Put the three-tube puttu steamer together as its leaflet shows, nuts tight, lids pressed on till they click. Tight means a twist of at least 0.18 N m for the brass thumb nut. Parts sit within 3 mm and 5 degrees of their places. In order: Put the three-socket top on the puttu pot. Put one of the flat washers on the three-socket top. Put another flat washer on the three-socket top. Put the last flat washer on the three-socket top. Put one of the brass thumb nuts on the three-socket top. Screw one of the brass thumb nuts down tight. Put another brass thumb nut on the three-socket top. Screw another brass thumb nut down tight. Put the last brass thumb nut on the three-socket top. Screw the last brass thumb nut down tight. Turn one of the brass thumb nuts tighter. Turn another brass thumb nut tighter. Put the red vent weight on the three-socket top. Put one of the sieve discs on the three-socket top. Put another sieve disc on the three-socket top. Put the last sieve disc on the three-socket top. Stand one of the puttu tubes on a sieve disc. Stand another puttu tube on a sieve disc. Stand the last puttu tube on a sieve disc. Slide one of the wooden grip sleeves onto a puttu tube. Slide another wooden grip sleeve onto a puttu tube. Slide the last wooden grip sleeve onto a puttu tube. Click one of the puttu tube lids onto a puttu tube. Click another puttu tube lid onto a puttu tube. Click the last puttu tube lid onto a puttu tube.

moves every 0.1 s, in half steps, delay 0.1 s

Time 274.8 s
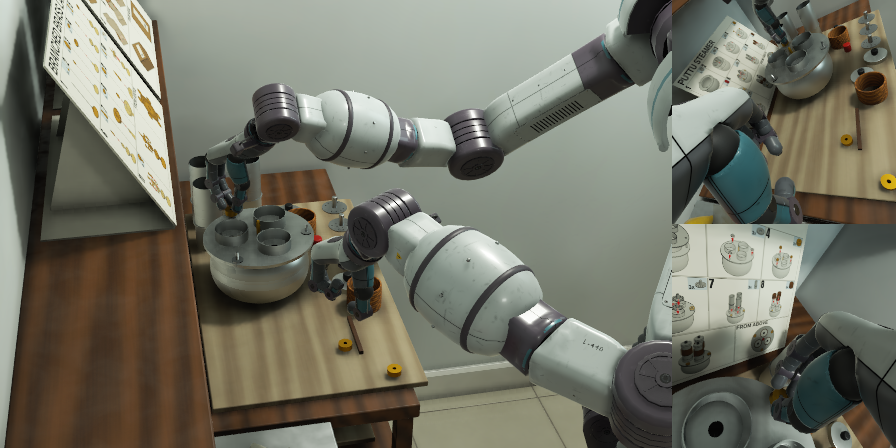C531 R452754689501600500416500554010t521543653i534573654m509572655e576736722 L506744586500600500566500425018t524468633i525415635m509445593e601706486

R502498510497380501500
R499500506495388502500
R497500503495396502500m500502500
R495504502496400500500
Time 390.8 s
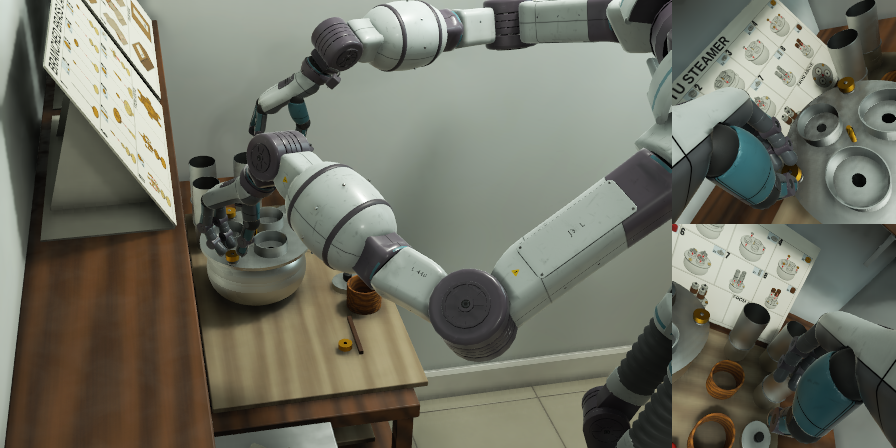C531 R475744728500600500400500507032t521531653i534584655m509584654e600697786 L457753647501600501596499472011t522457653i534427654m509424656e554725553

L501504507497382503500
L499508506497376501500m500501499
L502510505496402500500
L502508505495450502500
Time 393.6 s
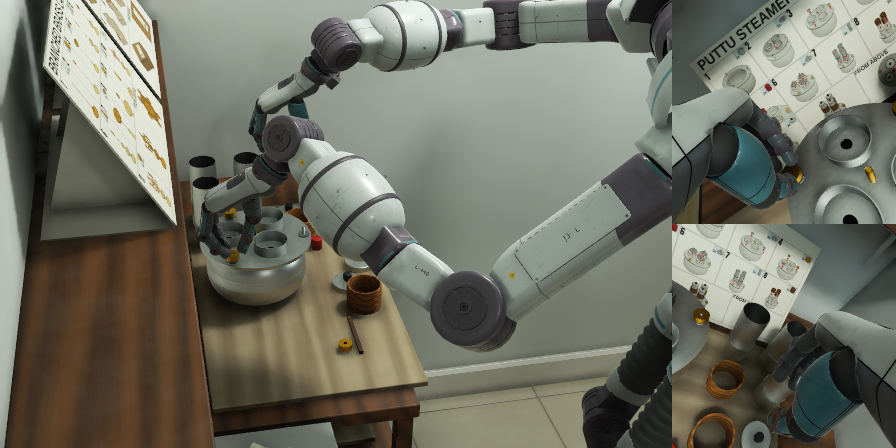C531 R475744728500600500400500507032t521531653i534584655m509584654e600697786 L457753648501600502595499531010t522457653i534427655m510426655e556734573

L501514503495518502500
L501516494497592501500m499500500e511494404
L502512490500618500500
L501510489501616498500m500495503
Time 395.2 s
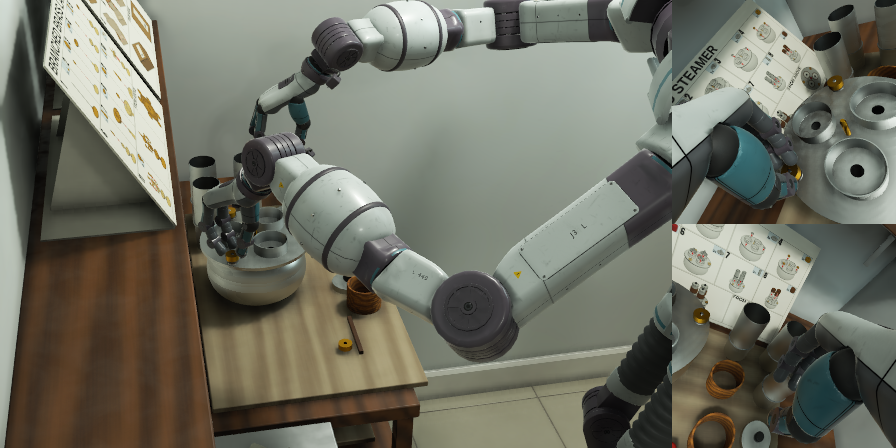C531 R475744728500600500400500507032t521531653i534584655m509584654e600697786 L457753647501600501592499460013t522457653i534427655m510420657e555725553

L501500507497388501500m499506498
L501504507497380503500e488522609
L501510507495386502500m500501499
L500514504495460502500
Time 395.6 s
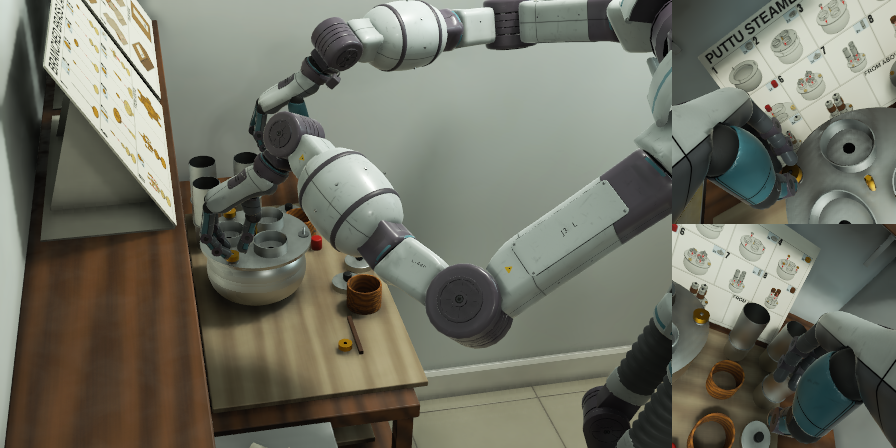C531 R475744728500600500400500507032t521531653i534584655m509584654e600697786 L457753648500600502593499537010t522457653i534427655m509426655e554731572

L502514501496552500500e508496449
L502514490497608501500e513486389
L502510490500620500500e511478389
L500510491503612499500m501495503
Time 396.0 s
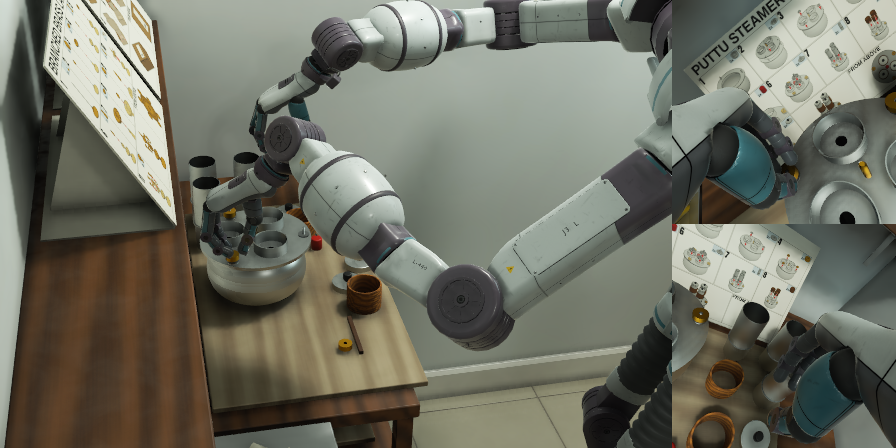C531 R476743728500600500400500507032t521531653i534584655m509584654e600697786 L457754648499600499599501485008t522457653i534426655m509430652e555728558

L498510495503602497500m501494504
L497508497503594497500
L497508497503592497500m501493504
L497504497503590497500m501491504
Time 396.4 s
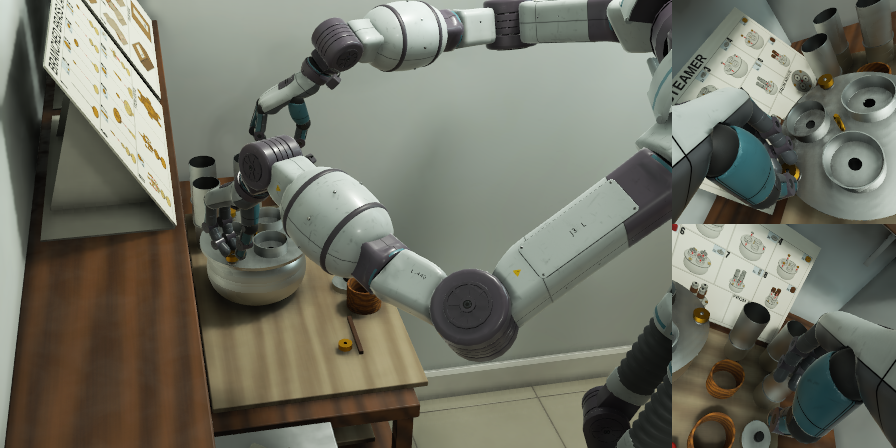C531 R476744728500600500400500507032t521531653i534584655m509584654e600697786 L457754647499600499568500427008t522457653i534426655m509431653e553721549

L496502498503578497500i499502499m501491505e472464514
L497500501503522499500m500491505
L499498502501458498500m500491504e514512489
L504498502501420498500
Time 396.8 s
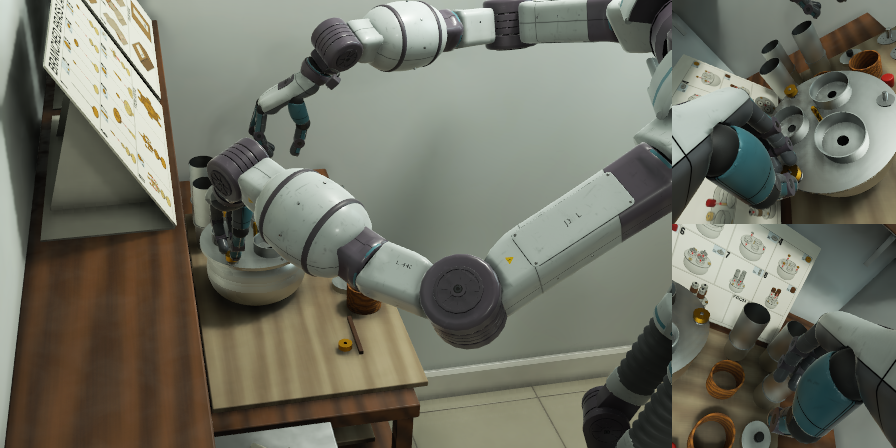C531 R475744728500600500400500507032t521531653i534584655m509584654e600697786 L456753647500600500553500415010t522457653i533428654m509426655e551718549

L504498502500410500500i500499500
L503500503500408500500
L502500505499404502500m500503499
L499500506497394501500m500506498
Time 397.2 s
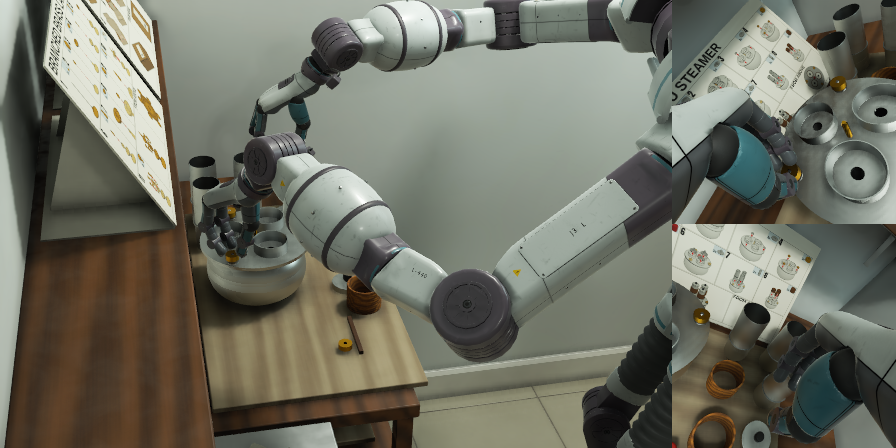C531 R475744728500600500400500507032t521531653i534584655m509584654e600697786 L457753647501600501593500464013t522457653i533427654m509421657e554724552

L501502507497386501500m500505498
L501506507497378501500m500503498
L501510507495384502500e484512620
L499508506495426502500
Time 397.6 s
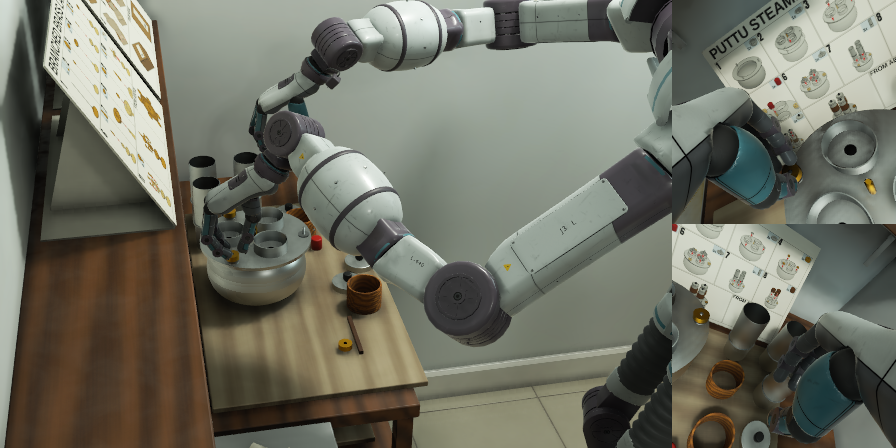C531 R475744728500600500400500507032t521531653i534584655m509584654e600697786 L457754648500600502591499542010t522457653i533427654m509427654e553729572

L501506503495470502500
L501504498496494500500
hold
Lm500499501
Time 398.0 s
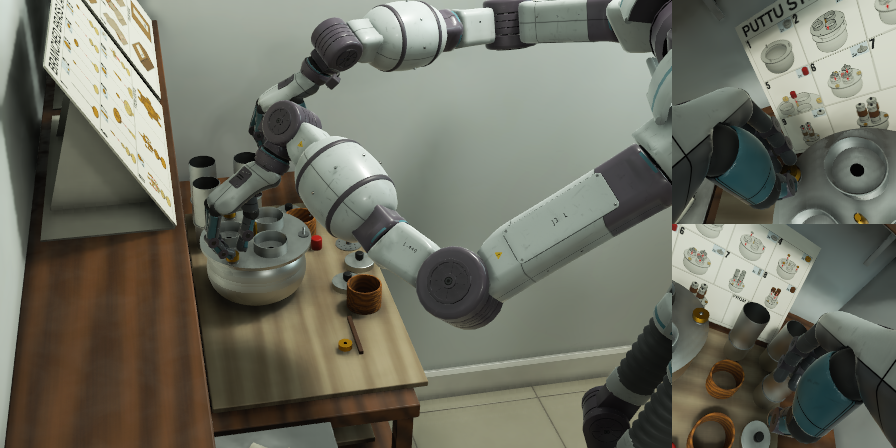C531 R475744728500600500400500507032t521531653i534584655m509584654e600697786 L457754648499600500585500553009t522457653i533427654m509428654e552729577

L500506500500532500500
L499512497501580498500
L502512492501612498500m500498502e517490380
L502510492503620499500e514478383
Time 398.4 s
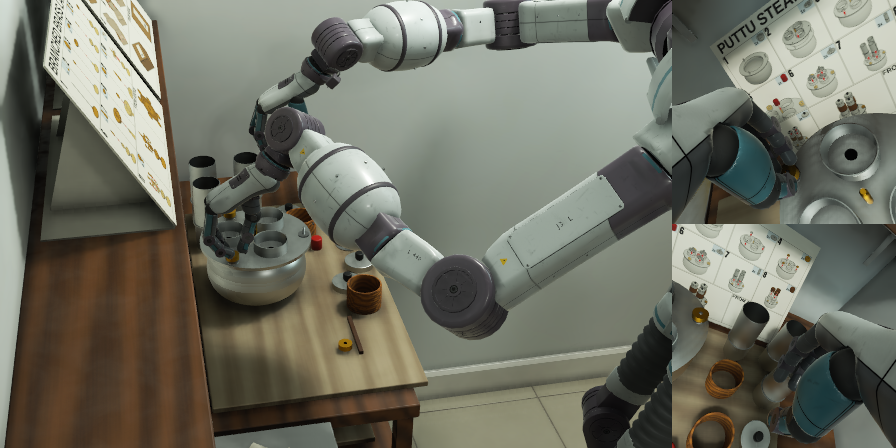C531 R476744728500600500400500507032t521531653i534584655m509584654e600697786 L457754648500600499599500512008t522457653i533426654m509431652e554728564

L499510493503614499500i501501501m500493504e507472402
L498510495503604499500
L497510497503596497500m501491504
L495508496503592497500
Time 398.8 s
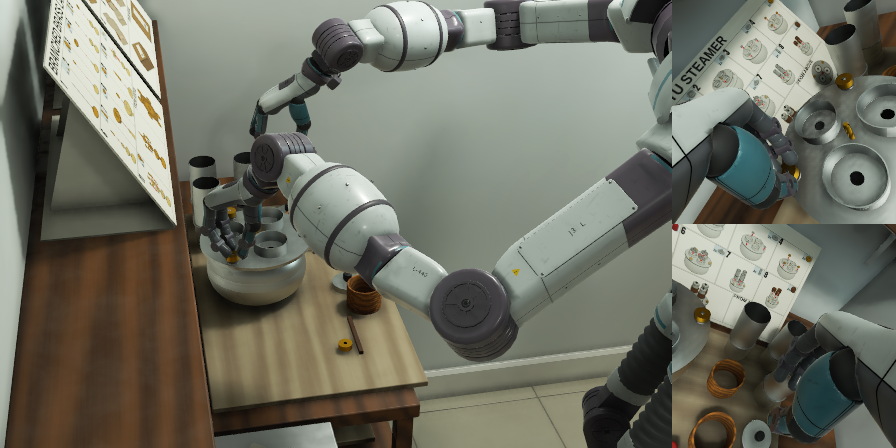C531 R476744728500600500400500507032t521531653i534584655m509584654e600697786 L457754647499600498581500442008t522457653i534427655m508431652e553721549

L497506497503592497500m501490505
L496504498503588497500i499500499m501489505e473460512
L497500501503540497500m501489505e492496518
L500498504503472499500e526554525
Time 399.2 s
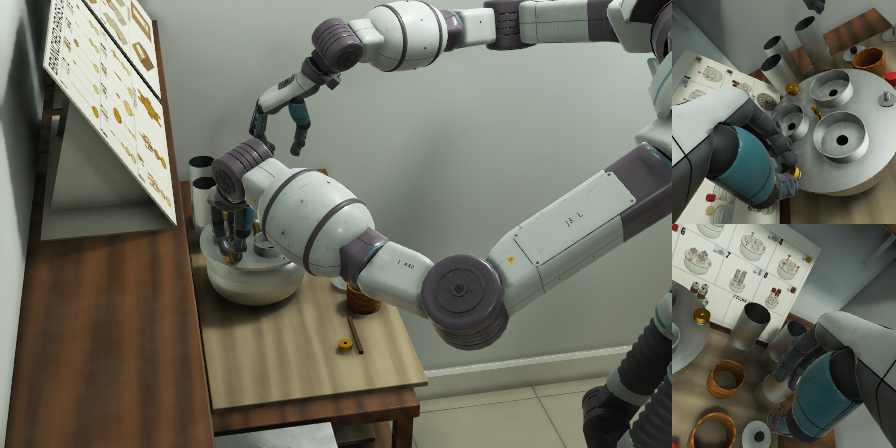C531 R475744728500600500400500507032t521531653i534584655m509584654e600697786 L456753647499600500542500409011t522457653i534426655m509425655e550715550

L503500503501424498500e544580524
L504498502500408500500
L502500501500404500500
L501500503499402502500m500504498
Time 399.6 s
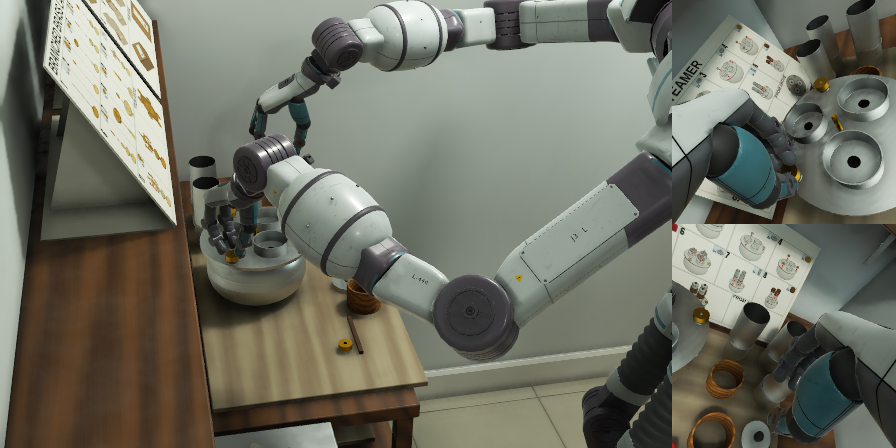C531 R476743728500600500400500507032t521531653i534584655m509584654e600697786 L457753647500600501584500447013t522457653i533427654m510419658e556728554

L500502504497394501500m499507497
L499500506497386501500
L500504509497378501500
L501508507495390502500
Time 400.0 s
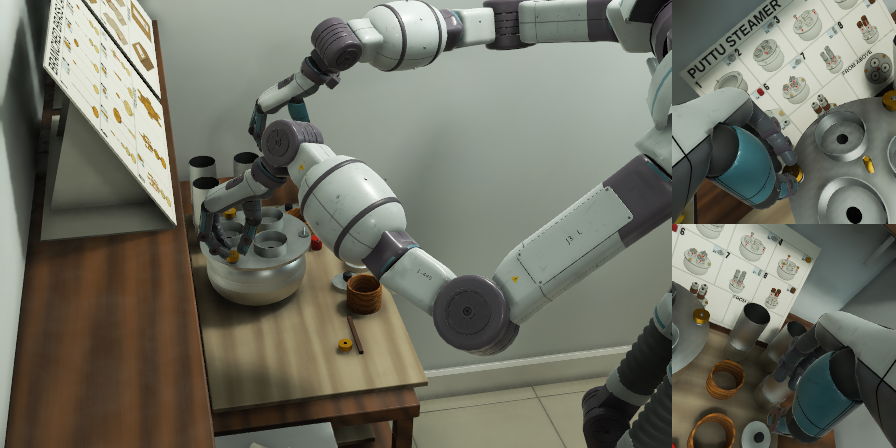C531 R475744728500600500400500507032t521531653i534584655m509584654e600697786 L457753648501600502598499521010t522457653i533427654m509426655e557734570

L500512504495470502500e496502533
L500514500496560500500m500502499e505496436
L501512489497612501500e510488386
L502506490500620500500i501499501e508478391
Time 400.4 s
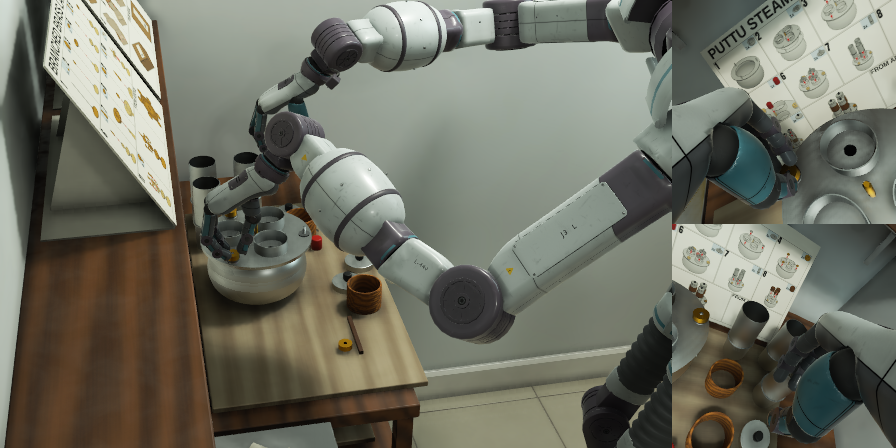C531 R475744728500600500400500507032t521531653i534584655m509584654e600697786 L456755648500600499600500503010t522457653i533427654m509426655e557733566

L503508493503612499500
L502510496503602497500
L499510497502598496500i500503500
L499506497502596496500i499503499
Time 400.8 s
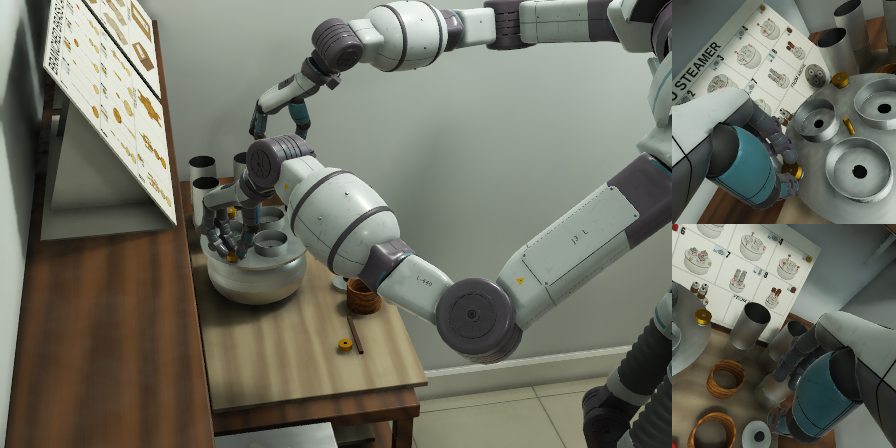C531 R476744728500600500400500507032t521531653i534584655m509584654e600697786 L456754647499600499577500436011t522457653i534425655m509426655e556726553

L500504496502594496500i499503499
L500500496503566497500m501501500e472462503
L501496498503502499500
L503494499501444498500
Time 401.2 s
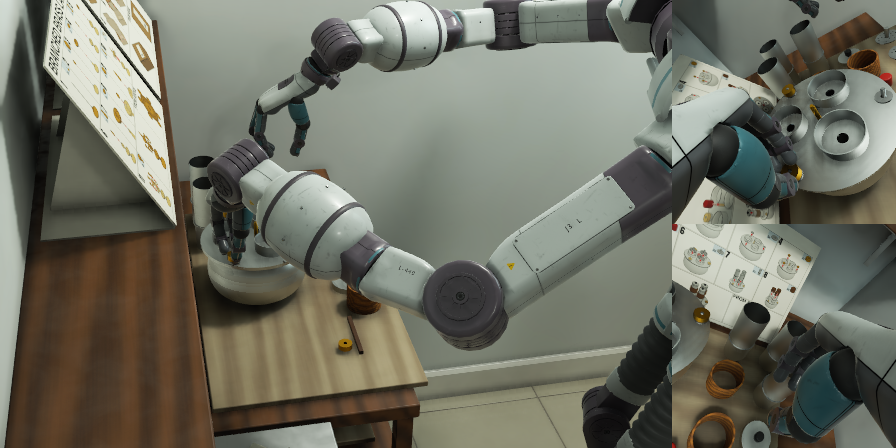C531 R475744728500600500400500507032t521531653i534584655m509584654e600697786 L456754647500600500546500411010t522457653i534427654m509427655e551720552

L504494500500414500500
L504494502500408500500
L503498503499406502500m499501499
L501500507499398502500i500499500
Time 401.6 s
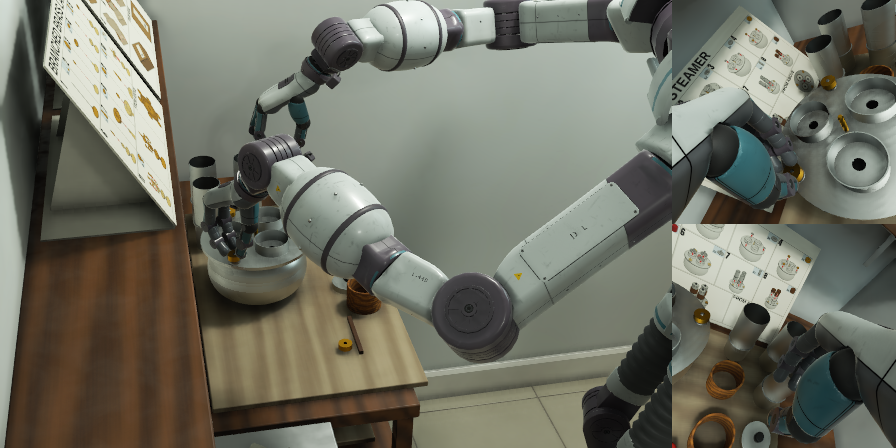C531 R475743728500600500400500507032t521531653i534584655m509584654e600697786 L457753647501600501589500453009t522457653i533428654m509427655e556726552

L498500508497390501500
L499502506497382501500e491522601
L499506506496376500500
L502510505495424502500
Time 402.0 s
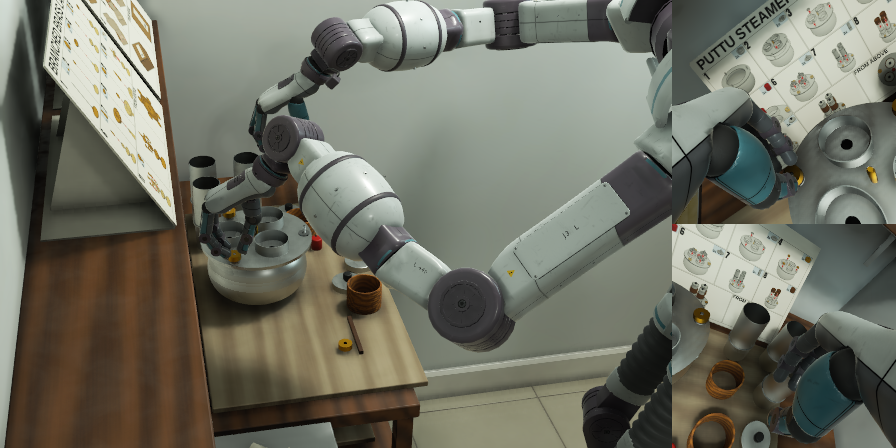C531 R475744728500600500400500507032t521531653i534584655m509584654e600697786 L457754648501600502595499531010t522457653i533427654m509427654e555731571

L501512503495518502500e501500483
L501512494497592503500e509490403
L501506489500618500500e510480386
L500506491503616499500t499500500e507472404
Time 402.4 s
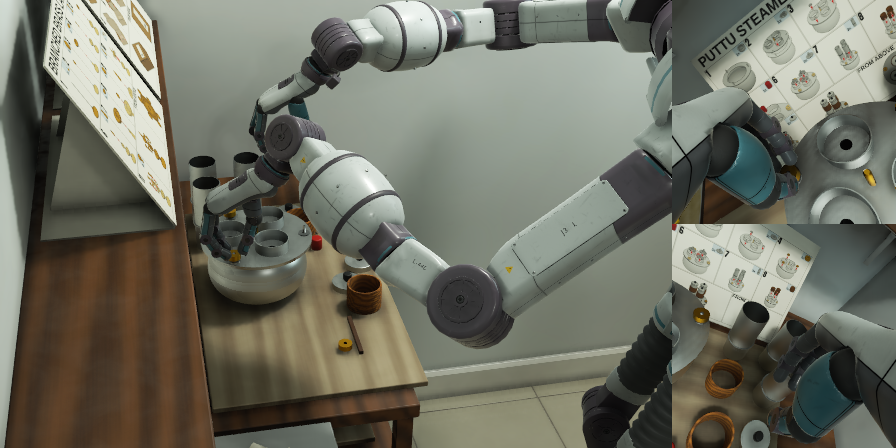C531 R476743728500600500400500507032t521531653i534584655m509584654e600697786 L457755648500600499600500493011t523458653i534426655m509426654e556729561

L498506495503606499500
L499506497503598499500t499500500
L499504497503592499500i500504499
L498502495503590497500
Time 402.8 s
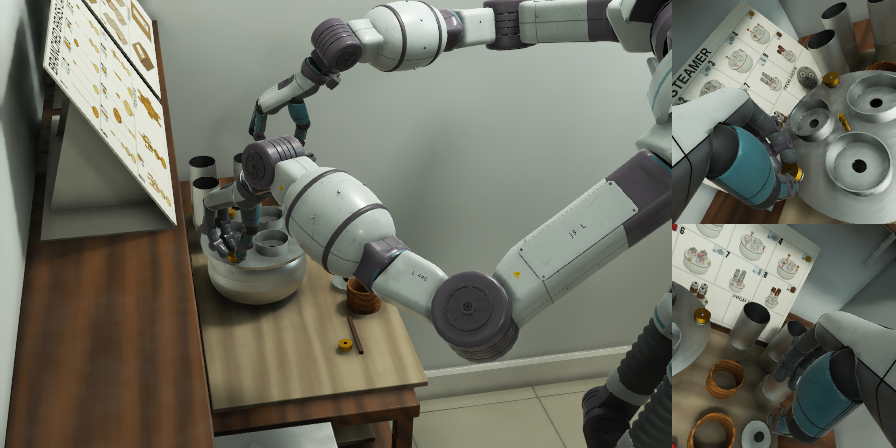C531 R475744728500600500400500507032t521531653i534584655m509584654e600697786 L456755648499600499572500431012t521458654i534424655m509426654e554722550

L498500495503590497500i499505499e468456507
L499496497503546497500t500499499e482478510
L499492497501480498500
L503494499501430498500i499503500
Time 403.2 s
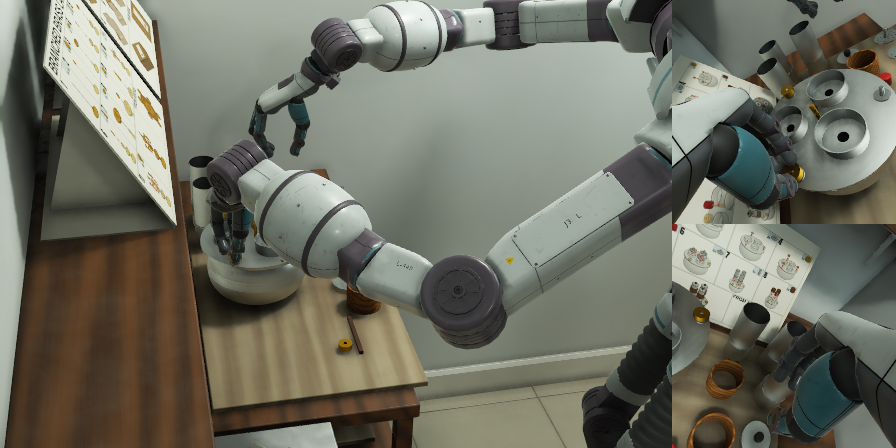C531 R475744728500600500400500507032t521531653i534584655m509584654e600697786 L456754647500600500549500413009t521457653i533428654m509427654e551718551

L504492500500414500500i500502500
L503494503500410500500t500501501
L502498505499406502500i500501499
L501502507499398502500i500498500
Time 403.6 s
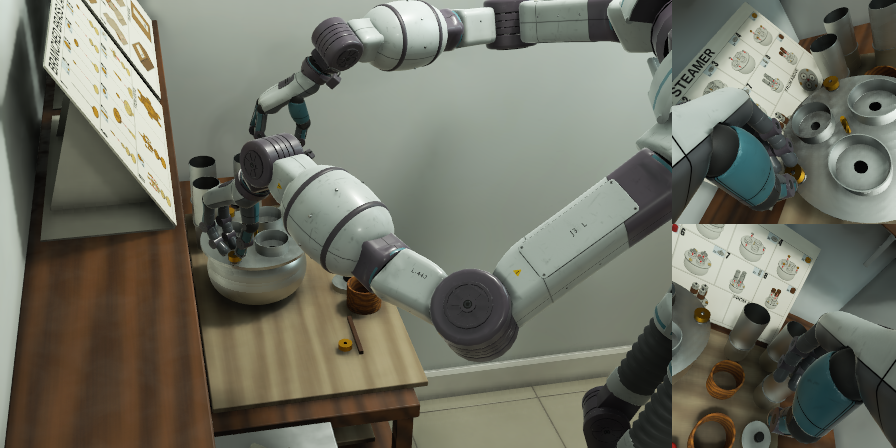C531 R475743728500600500400500507032t521531653i534584655m509584654e600697786 L457753647501600501590500457009t521458653i533430654m509427654e555724551

L501502507497390501500
L501502507497382501500
L499506506496376500500
L501508507495406502500
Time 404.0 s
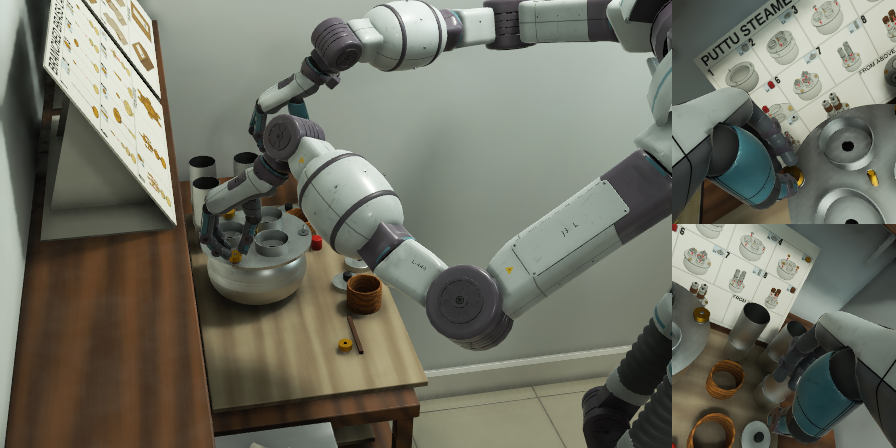C531 R475744728500600500400500507032t521531653i534584655m509584654e600697786 L457754647501600502594499535010t521458654i533428654m509427654e554730570

L501504507495454502500
Li500499500
hold
Lt501499499
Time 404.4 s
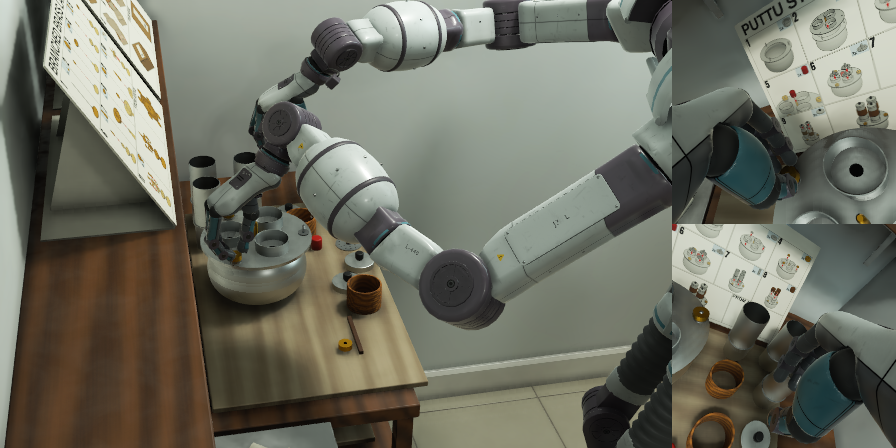C531 R475744728500600500400500507032t521531653i534584655m509584654e600697786 L457754648499600501585500553011t521458654i533427654m509426654e554730578

L500504500498514499500e498496479
L504508500498560499500
L508510497500602500500
L508508493503620499500e519488377
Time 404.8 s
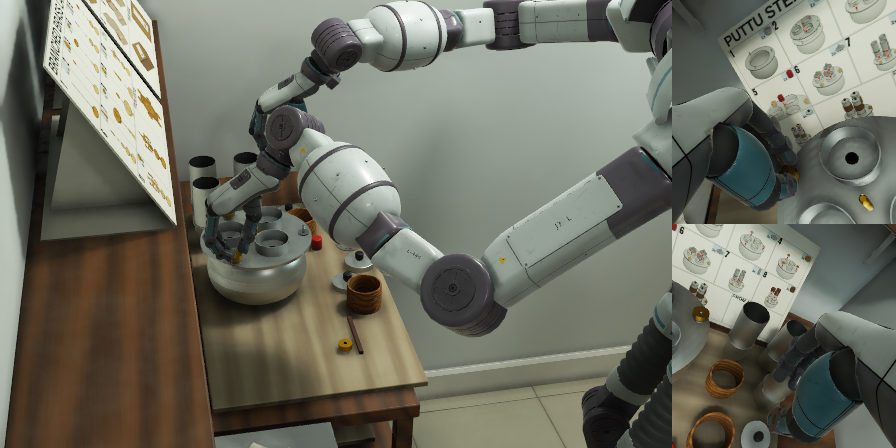C531 R475744728500600500400500507032t521531653i534584655m509584654e600697786 L457755649500600499598501520010t523456652i533426654m509425655e555730567

L506508492503618499500t499495499i500503499m500504499e510474392
L502506495503608497500t499496499m500503499
L499506497503598497500
L499506497503592497500t500497499
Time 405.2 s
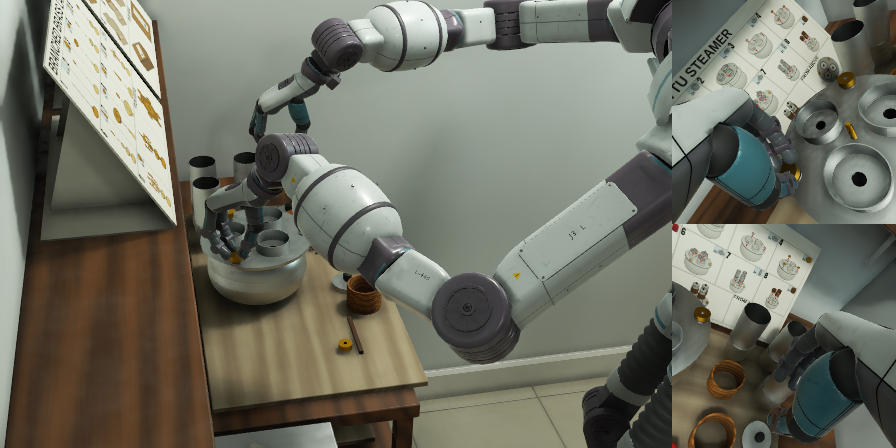C531 R475744728500600500400500507032t521531653i534584655m509584654e600697786 L458755647499600498585500447009t521456652i534425655m509426654e555723550

L499502497503590497500
L499500497503590497500t502497499e473458501
L498496499503564497500e481476513
L500494500503498499500t500497499m500503499e514534522
